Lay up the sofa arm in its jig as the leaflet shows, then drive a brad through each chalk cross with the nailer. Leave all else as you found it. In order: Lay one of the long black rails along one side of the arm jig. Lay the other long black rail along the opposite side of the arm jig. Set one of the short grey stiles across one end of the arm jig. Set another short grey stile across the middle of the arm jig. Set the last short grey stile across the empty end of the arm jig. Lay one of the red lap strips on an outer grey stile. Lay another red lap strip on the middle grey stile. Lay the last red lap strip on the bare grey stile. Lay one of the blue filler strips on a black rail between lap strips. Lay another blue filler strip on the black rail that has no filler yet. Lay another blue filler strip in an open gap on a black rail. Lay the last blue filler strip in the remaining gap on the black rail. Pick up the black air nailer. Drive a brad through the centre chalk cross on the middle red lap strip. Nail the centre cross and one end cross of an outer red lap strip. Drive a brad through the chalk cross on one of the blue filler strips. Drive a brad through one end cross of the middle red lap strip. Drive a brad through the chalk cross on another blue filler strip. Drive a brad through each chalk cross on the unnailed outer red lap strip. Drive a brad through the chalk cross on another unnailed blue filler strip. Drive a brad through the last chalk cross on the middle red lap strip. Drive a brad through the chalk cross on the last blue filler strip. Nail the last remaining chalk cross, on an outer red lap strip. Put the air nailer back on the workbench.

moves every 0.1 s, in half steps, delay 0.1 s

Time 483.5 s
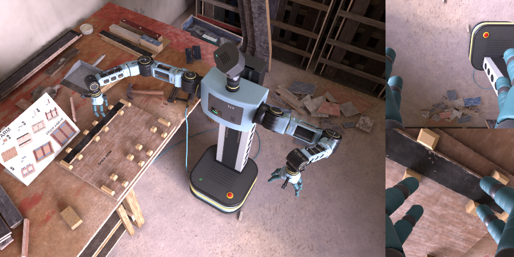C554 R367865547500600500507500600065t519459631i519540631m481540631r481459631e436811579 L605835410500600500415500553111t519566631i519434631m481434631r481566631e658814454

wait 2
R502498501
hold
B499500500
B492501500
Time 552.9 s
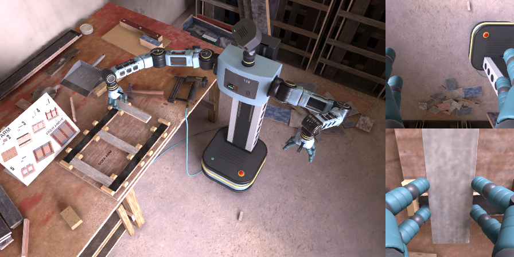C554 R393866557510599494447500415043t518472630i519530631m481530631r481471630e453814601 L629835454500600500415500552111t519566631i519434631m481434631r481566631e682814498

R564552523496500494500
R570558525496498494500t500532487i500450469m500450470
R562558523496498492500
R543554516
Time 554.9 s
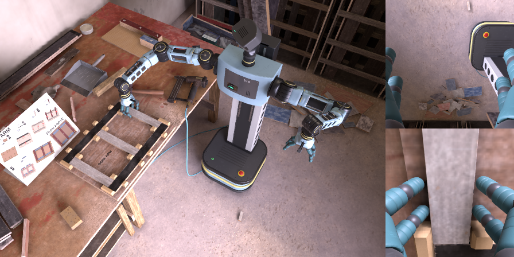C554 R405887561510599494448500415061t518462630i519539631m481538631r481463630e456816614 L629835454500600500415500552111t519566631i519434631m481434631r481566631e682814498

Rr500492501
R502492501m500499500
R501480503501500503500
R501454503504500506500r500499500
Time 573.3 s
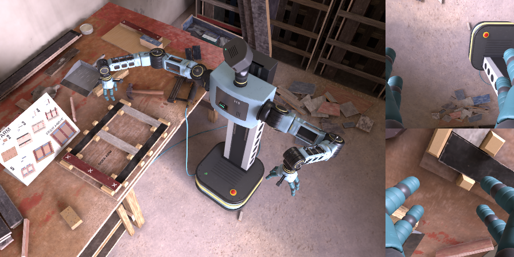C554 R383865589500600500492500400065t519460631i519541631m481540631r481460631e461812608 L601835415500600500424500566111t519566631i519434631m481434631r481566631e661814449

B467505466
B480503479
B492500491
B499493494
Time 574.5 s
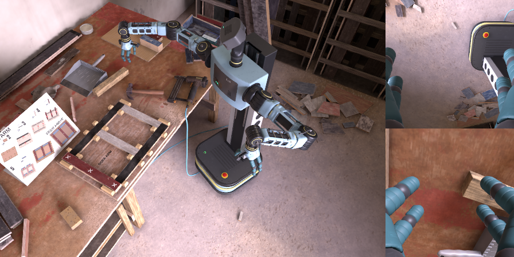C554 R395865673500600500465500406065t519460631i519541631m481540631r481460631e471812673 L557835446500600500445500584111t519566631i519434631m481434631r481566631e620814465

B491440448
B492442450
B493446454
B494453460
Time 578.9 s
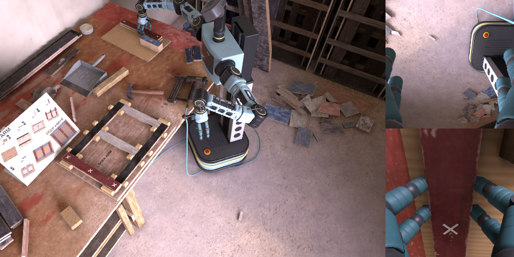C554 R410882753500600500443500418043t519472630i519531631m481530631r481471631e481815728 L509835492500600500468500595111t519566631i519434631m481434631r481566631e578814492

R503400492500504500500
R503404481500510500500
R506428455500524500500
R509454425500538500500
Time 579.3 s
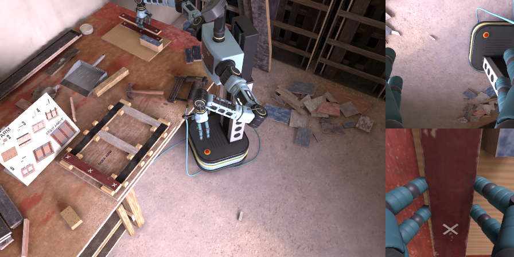C554 R410867750500600500439500421043t519472630i519531631m481530631r481471631e484811729 L510835492500600500468500595111t519566631i519434631m481434631r481566631e578814492

R513478396500552500500
R514490376500562500500
R516496365498568501500
R515498363498570501500
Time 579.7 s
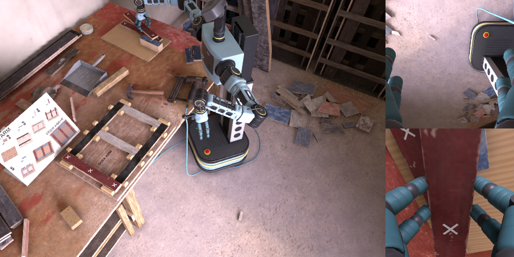C554 R412865733500600501417500444043t519472630i519531631m481530631r481471631e488808731 L510835492500600500468500595111t519566631i519434631m481434631r481566631e578814492

R515500368498568501500
R514500381498562501500
R512500405498548501500
R509500434497534499500
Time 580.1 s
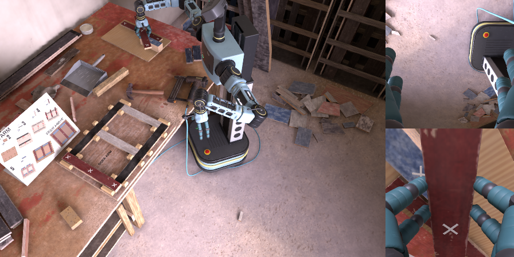C554 R414865713500600501403500476043t519472630i519531631m481530631r481471631e488808731 L510835492500600500468500595111t519566631i519434631m481434631r481566631e578814492

R506500461
hold
hold
hold
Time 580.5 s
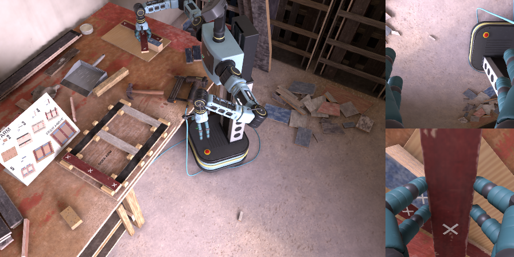C554 R414865708500600500401500484043t519472630i519531631m481530631r481471631e487809730 L510835492500600500468500595111t519566631i519434631m481434631r481566631e578814492

hold
B500501501
R502498499501500502500 B499507508
B496518522
B493531539
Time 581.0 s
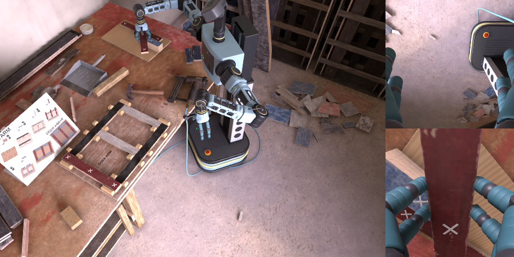C554 R412866702500600499402500482043t519472630i519531631m481530631r481471631e486809726 L514835489501600499465501594111t519566631i519434631m481434631r481566631e583814490

B490542552
B488550562
B487554568
R503498503 B487555570
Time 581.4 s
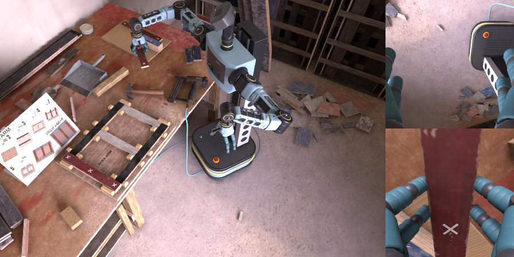C554 R412865658500600500407500464043t519472630i519531631m481530631r481471631e479809695 L550836466500600500449500586111t519566631i519434631m481434631r481566631e617814481

B487554567
B488549561
B490540551
B493530538
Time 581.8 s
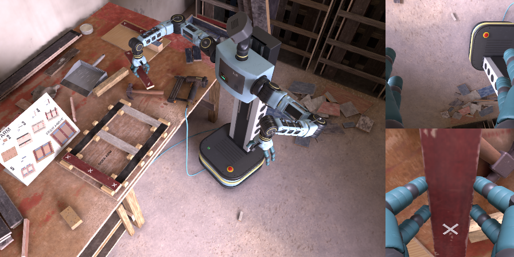C554 R420864614499600500415500448043t519472630i519531631m481530631r481471631e478809663 L591836450500600501434499575111t519566631i519434631m481434631r481566631e654814477

B496518522
B500506510
Rt499533486 B507501512
B516503526
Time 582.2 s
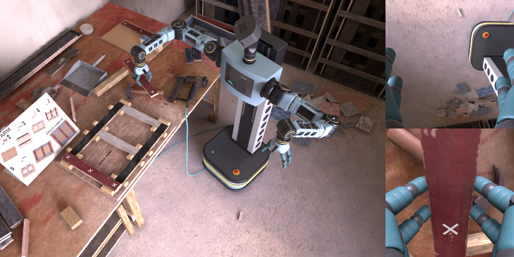C554 R421865603500600500418500443043t519472630i519530631m481530631r481471631e477809654 L600835449500600500430500572111t519566631i519434631m481434631r481566631e662814478

B524507543
B531510556
B536512564
B538513569
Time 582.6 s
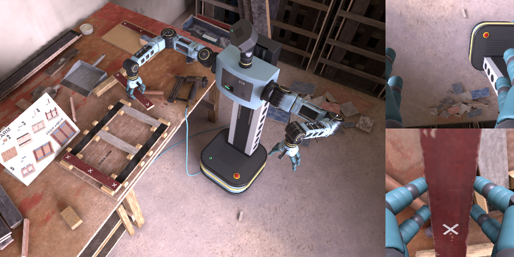C554 R413865565500600500428500431043t518472630i519530631m481530631r481471631e461809625 L614835441500600500420500560111t519566631i519434631m481434631r481566631e671814480

B538512570
B536511566
B532510559
R503496503 B527509548
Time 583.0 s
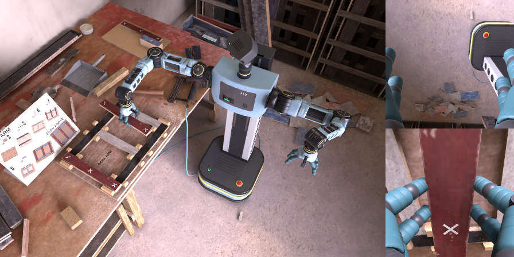C554 R411865517500600500443500418043t518472630i519530631m481530631r481471631e447809585 L633835435500600500410500543111t519566631i519434631m481434631r481566631e681814485

B519506535
B510503519
hold
hold
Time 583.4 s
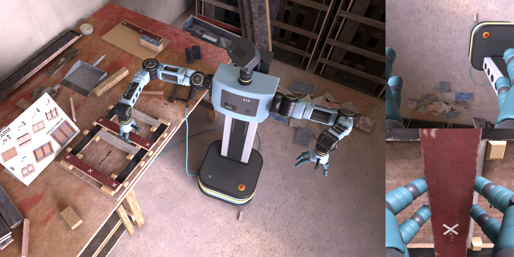C554 R414865500500600500448500414043t518472630i519530631m481530631r481471631e444809571 L641835434500600500407500536111t519566631i519434631m481434631r481566631e685814487

hold
hold
hold
hold
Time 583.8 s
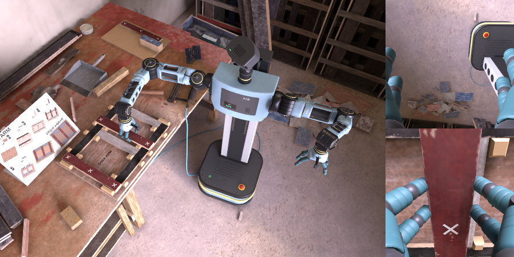C554 R413865501500600500448500414043t518472630i519530631m481530631r481471631e444809571 L640835434500600500407500537111t519566631i519434631m481434631r481566631e684814487

hold
hold
hold
hold
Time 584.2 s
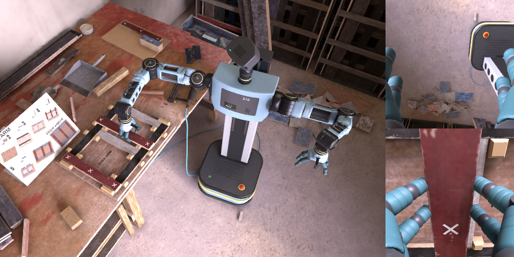C554 R413865501500600500448500414043t518472630i519530631m481530631r481471631e444809571 L640835435500600500407500537111t519566631i519434631m481434631r481566631e685814487

R494506499
R483518498
R464538494
R447554489501500503500
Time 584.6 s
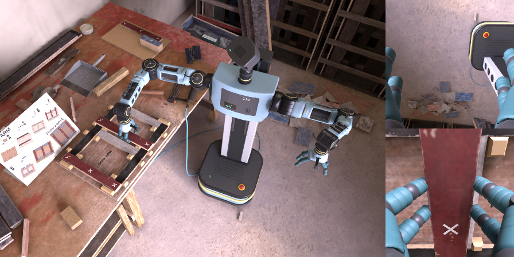C554 R411868500500600500448500414043t518472630i519530631m481530631r481471631e443810570 L640835434500600500407500537111t519566631i519434631m481434631r481566631e685814487

R442562489
R447562489
R463556493
R479546498
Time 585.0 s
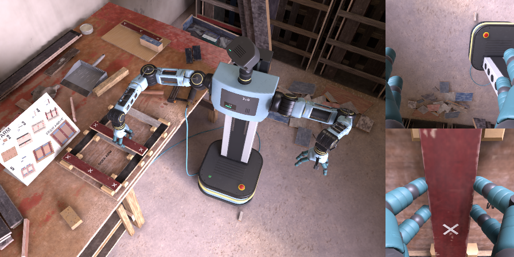C554 R402878498500600500448500415043t518472630i519530631m481530631r481471631e442815563 L640835434500600500407500537111t519566631i519434631m481434631r481566631e684814487

R491536500501500503500
R497530501t500526491i500459480m500459480r500539482
R500522500t500509498i500484496m500484496r500515496
R502514501t500499500i500501500m500501500r500499500
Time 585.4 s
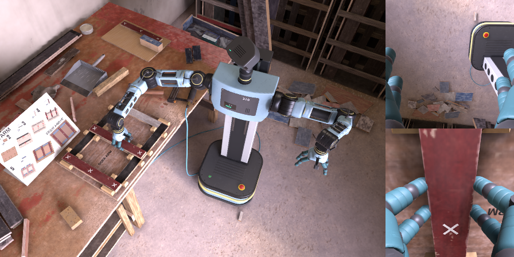C554 R401884498499600501448500415044t518471630i519531631m481531631r481471631e442817562 L640835434500600500407500537111t519566631i519434631m481434631r481566631e685814487

Rt500497500i500503500m500503500r500497500
Rt500496500i500505500m500505500r500496500
Rt500491500i500509500m500509500r500491500
Rm500507500
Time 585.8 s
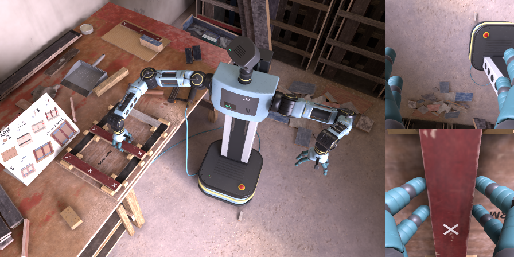C554 R401884498499600501448500415055t518465630i519536631m481536631r481466631e442817562 L640835434500600500407500537111t519566631i519434631m481434631r481566631e685814487

Ri500504500m500504500
Rr500498500
R502492501i500499500
R501478503
R501454503498500499500
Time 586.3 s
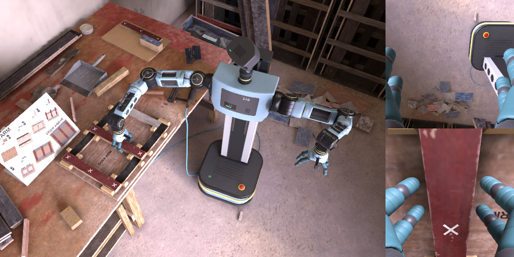C554 R401884498499600501448500415064t518460630i519540631m481540631r481461631e442817562 L640835434500600500407500537111t519566631i519434631m481434631r481566631e685814487

R501422503
R495406509499494497500t500499501i500501500r500499500
R485406524499484497500
R469428549501468498500
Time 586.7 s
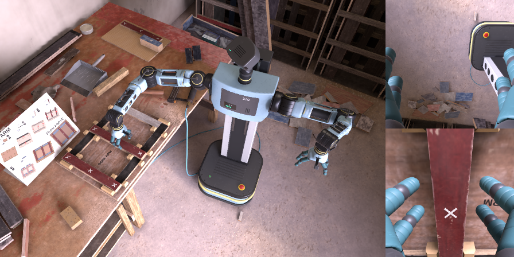C554 R400872499499600500449500414065t518459631i519540631m481540631r481460631e442814564 L640835434500600500407500537111t519566631i519434631m481434631r481566631e684814487

R448456579501450498500
R432480604500434500500
R423494617500424500500
R422498619500422500500
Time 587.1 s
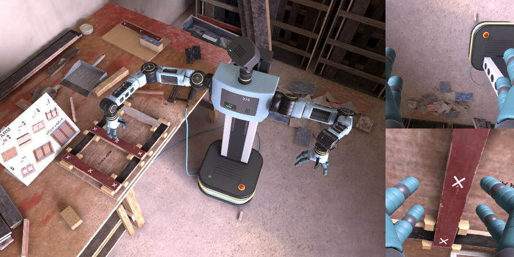C554 R392865511500600500476500403066t518459631i519540631m481540631r481460631e443811569 L640835434500600500407500537111t519566631i519434631m481434631r481566631e684814487

R426498612500424500500
R437498595502436501500
R452498572501452503500
R470498547501470503500
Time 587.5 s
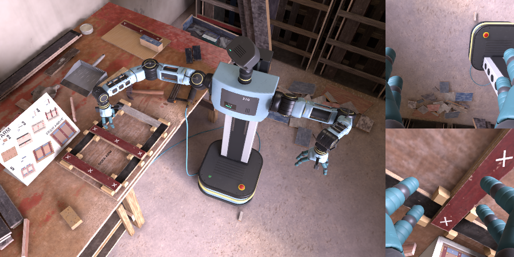C554 R380865528501600500516499401066t518459631i519540631m481540631r481460631e443810570 L640835434500600500407500537111t519566631i519434631m481434631r481566631e684814487

R485498524501484503500
hold
hold
hold
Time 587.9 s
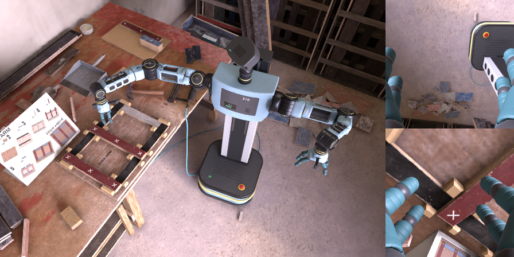C554 R377865533500600500525500403066t518459631i519540631m481540631r481460631e443810570 L640835434500600500407500537111t519566631i519434631m481434631r481566631e684814487

hold
B496499496
B484496484
B469492468
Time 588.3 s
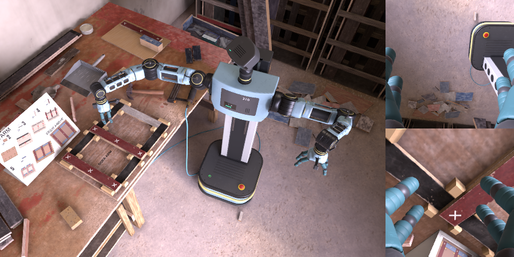C554 R377865538500600501524501403066t518459631i519540631m481540631r481460631e444809576 L638836434500600501408500538111t519566631i519434631m481434631r481566631e684814487

R502498514498500499500 B457490457
B454489454
B460490459
B473493472
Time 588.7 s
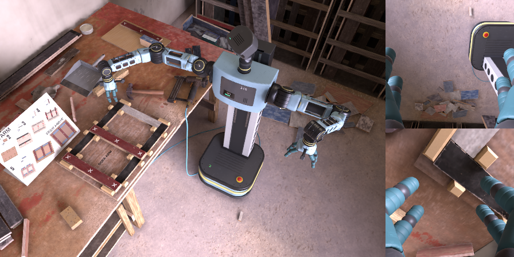C554 R381865585500600499511499401066t518459631i519540631m481540631r481460631e452809610 L627834449500600499413500550111t519566631i519434631m481434631r481566631e678814492

R502500484 B489497488
B499496492
B501491483
B500483469
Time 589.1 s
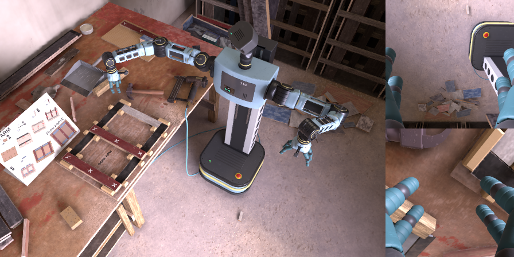C554 R382864594500600500507500400066t518459631i519540631m481540631r481460631e453810619 L621836447500600501416499554111t519566631i519434631m481434631r481566631e674814491

B498476457
B496470447
B495466438
B495463431
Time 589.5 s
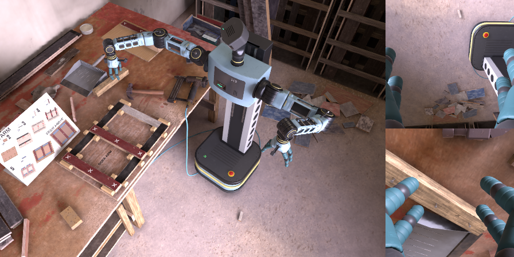C554 R378865632500600500491500400066t518459631i519540631m481540631r481460631e453810645 L592835450500600500425500566111t519566631i519434631m481434631r481566631e652814484

B495461427
B495459424
B495458423
B495459424
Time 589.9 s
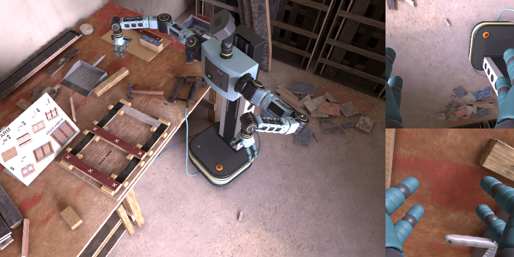C554 R384865687500600500469500405066t518459631i519540631m481540631r481460631e460810682 L551835461500600500442500581111t519566631i519434631m481434631r481566631e617814481

B495461428
B495464433
B496468441
B497473450
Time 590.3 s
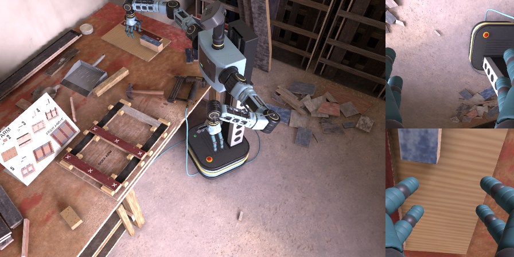C554 R399865734500600500450500413066t518459631i519540631m481540631r481460631e473809713 L518835479500600500460500591111t519566631i519434631m481434631r481566631e586814484

B498478460
B499485472
B499492485
hold
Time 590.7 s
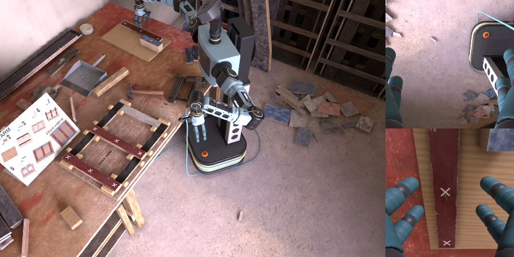C554 R409866753500600499443500418066t518459631i519540631m481540631r481460631e481809726 L504835489500600500468500595111t519566631i519434631m481434631r481566631e573814488

hold
hold
hold
hold
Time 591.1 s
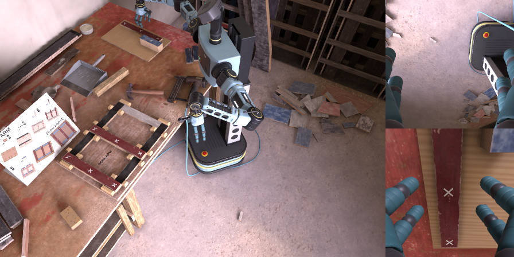C554 R409865752500600500443500418066t518459631i519540631m481540631r481460631e481810726 L504835488500600500468500595111t519566631i519434631m481434631r481566631e573814488

hold
hold
hold
hold
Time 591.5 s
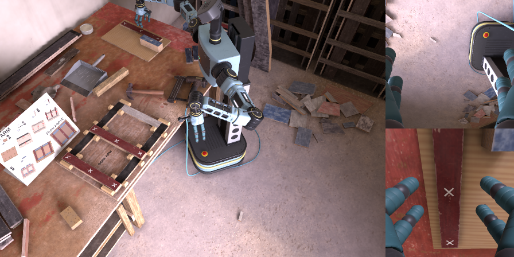C554 R409865753500600500443500418066t518459631i519540631m481540631r481460631e481810726 L504835488500600500468500595111t519566631i519434631m481434631r481566631e573814488

hold
R503512501
R503528501
R504558500
R504586500
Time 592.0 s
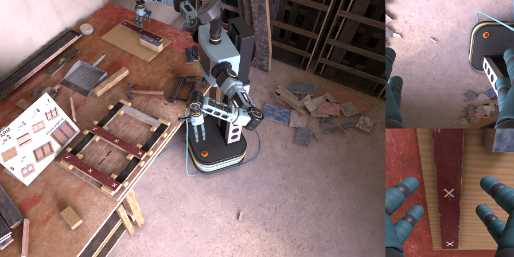C554 R409868753500600500443500418066t518459631i519540631m481540631r481460631e481810726 L504835488500600500468500595111t519566631i519434631m481434631r481566631e573814488

R505600502
R505598502501500502500
R505578502
R504556500
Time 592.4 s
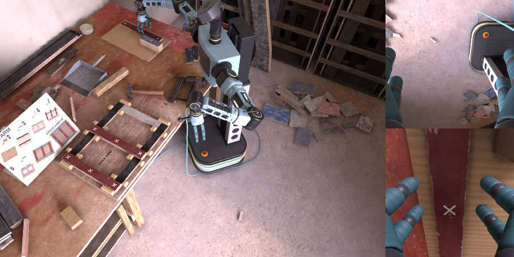C554 R410884753500600500443500418066t518459631i519540631m481540631r481460631e479813725 L504835488500600500468500595111t519566631i519434631m481434631r481566631e573814488

R503532501
R502514499
hold
Rt500505500i500494500m500494500r500506500
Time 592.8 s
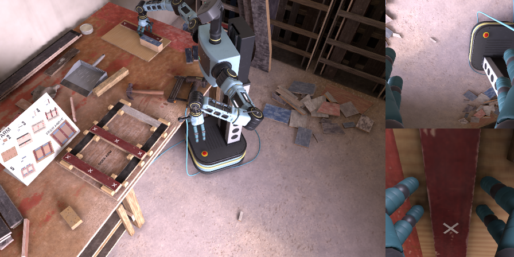C554 R410889753500600500443500418066t518459631i519540631m481540631r481460631e479815725 L504835488500600500468500595111t519566631i519434631m481434631r481566631e573814488

R502500499t500511500i500488500m500488500r500512500
Rt500511500i500488500m500488500r500512500
Rt500512500i500489500m500489500r500511500
Rt500504500i500499500m500499500r500501500
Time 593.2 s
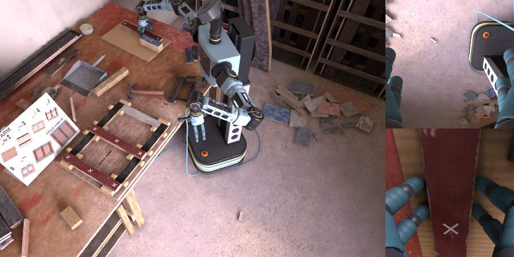C554 R410889753500600500443500418049t518467632i519531631m481531631r481468631e479815725 L504835488500600500468500595111t519566631i519434631m481434631r481566631e573814488

Rt500513496i500479494m500479494r500522494
Rt500526490i500460482m500459482r500541482
Rt500535484i500448469m500448468r500552469
Rm500449469
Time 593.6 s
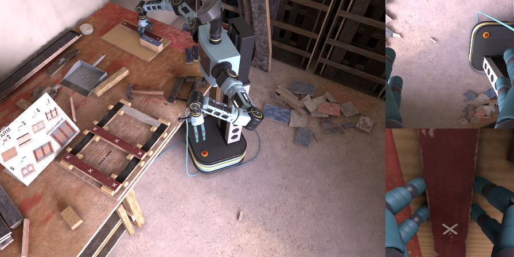C554 R410889753500600500443500418044t518470630i519530631m481530631r481470631e479815725 L504835488500600500468500595111t519566631i519434631m481434631r481566631e573814488

Rt500533486
Rr500550470
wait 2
R503488501
R503474501
R502446499
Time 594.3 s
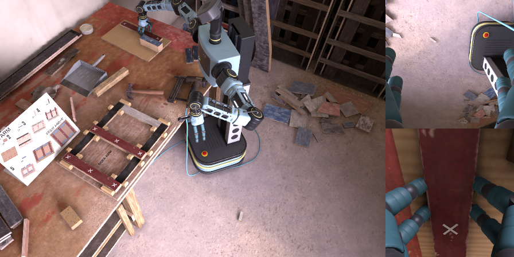C554 R410888753500600500443500418043t518471630i519530631m481530631r481471631e479814725 L504835488500600500468500595111t519566631i519434631m481434631r481566631e573814488

R502418499
R504398499
R504390494500502500500
R508406477500508500500
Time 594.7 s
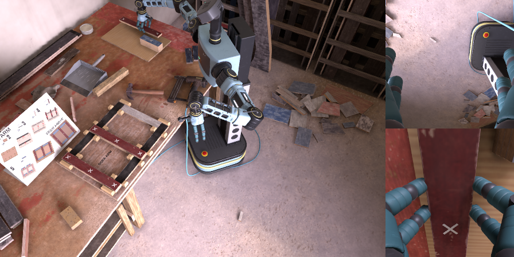C554 R410874753500600500442500418043t518471630i519530631m481530631r481471631e482810726 L504835488500600500468500595111t519566631i519434631m481434631r481566631e573814488

R515430456500516500500
R522458425500528500500
R529478398500538500500
R534492379498544501500
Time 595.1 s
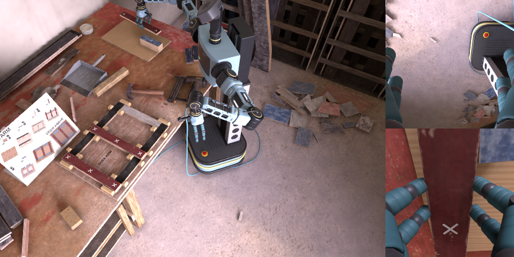C554 R412865743500600501432500426043t518471630i519530631m481530631r481471631e488804728 L504835488500600500468500595111t519566631i519434631m481434631r481566631e573814488

R539498369498548501500
R540500366497550499500e534480506
R541500368497550499500
R537500376497546499500
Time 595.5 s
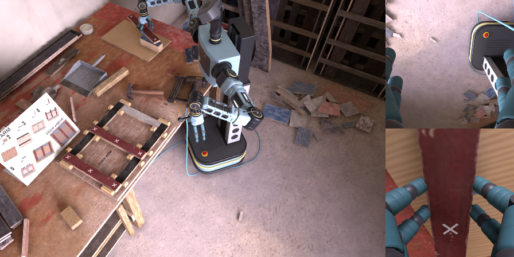C554 R418865722500600501415500447043t518471630i519530631m481530631r481471631e494800729 L504835488500600500468500595111t519566631i519434631m481434631r481566631e573814488

R532500391497542499500
R524500413498532501500
R519500439498522501500
R512500465498512501500
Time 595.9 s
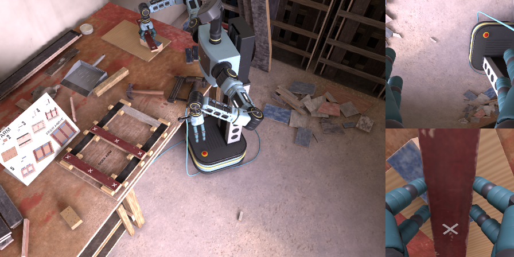C554 R422865707500600501406500465043t518471630i519530631m481530631r481471631e495799730 L504835488500600500468500595111t519566631i519434631m481434631r481566631e573814488

hold
hold
hold
R502498499
hold
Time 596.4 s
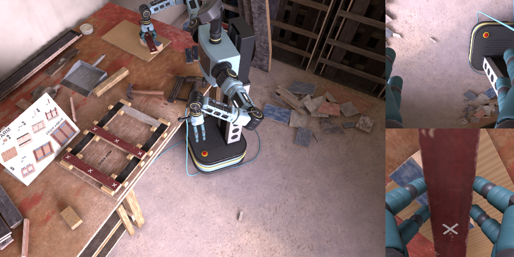C554 R423865705500600500405500468043t518471630i519530631m481530631r481471631e495799730 L504835488500600500468500595111t519566631i519434631m481434631r481566631e573814488

B500502503
B499509511
Rt501532487 B499519523
B498529536
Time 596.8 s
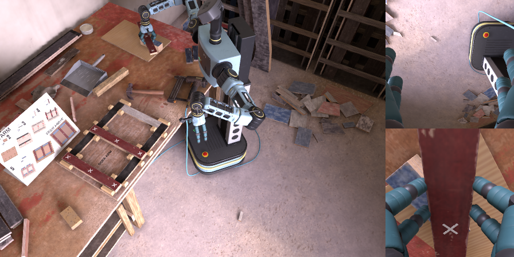C554 R421866698500600499407500464043t518471630i519530631m481530631r481471631e492799724 L510835485500600499465501594111t519566631i519434631m481434631r481566631e579814486

B497537548
B495545557
B495551564
B494556570
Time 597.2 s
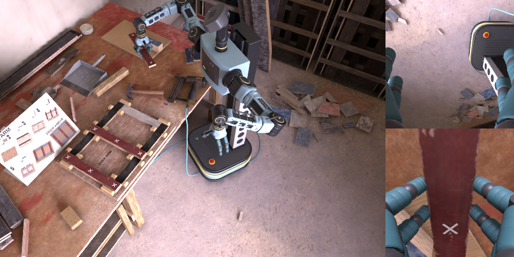C554 R417865659500600500414500449043t519471630i519530631m481530631r481471631e483799697 L540835463500600500450500586111t519566631i519434631m481434631r481566631e608814476

B493558575
B493560577
B493560577
B493558574
